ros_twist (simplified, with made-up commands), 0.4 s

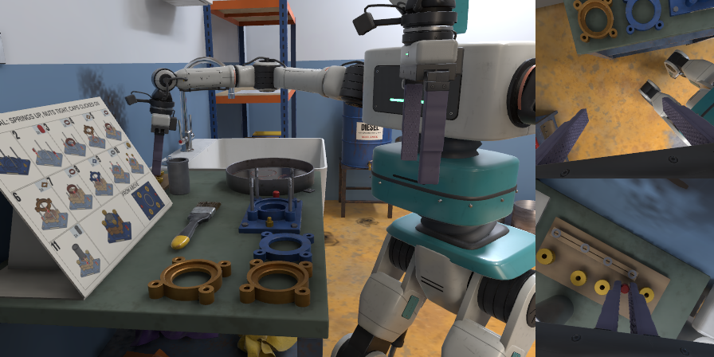R 483 -615 39, 16 -5 -99, -30 -95 0, 14. L 320 163 186, 0 1 -100, -64 -77 -1, 128. Base. Camera 808 548 331, -50 -82 -27, -85 52 -2

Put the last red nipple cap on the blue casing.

right_twist: {linear: {x: -0.016, y: 0.090, z: 0.170}, angular: {x: 0.00, y: 0.00, z: 0.00}}
right_gripper: {position: 0.000}
left_twist: {linear: {x: 0.000, y: 0.000, z: 0.000}, angular: {x: 0.00, y: 0.00, z: 0.00}}
left_gripper: {position: 0.128}
cmd_vel: {linear: {x: 0.000, y: 0.000}, angular: {z: 0.000}}
